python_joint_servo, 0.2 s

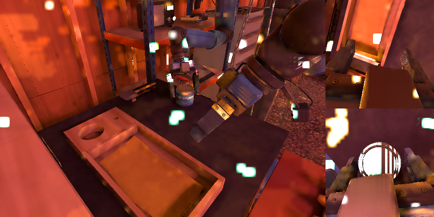R joints 6 -14 118 27 -90 -62, 398 -146 55, 25 42 -87, 87 -50 0, 94. L joints -1 27 87 27 -94 -78, 648 105 175, 29 -46 -84, -96 -14 -26, 94. Torso joints 668. Base. Camera 923 248 416, -59 -59 -56, -70 72 -2
right.servo_j([0.096, -0.249, 2.055, 0.463, -1.575, -1.087])
right.gripper.move(0.094)
left.servo_j([-0.018, 0.473, 1.523, 0.469, -1.642, -1.353])
left.gripper.move(0.094)
torso.move(0.668)
base.move(0.000, 0.000, 0.000)

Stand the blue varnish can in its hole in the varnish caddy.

right.gripper.move(0.054)
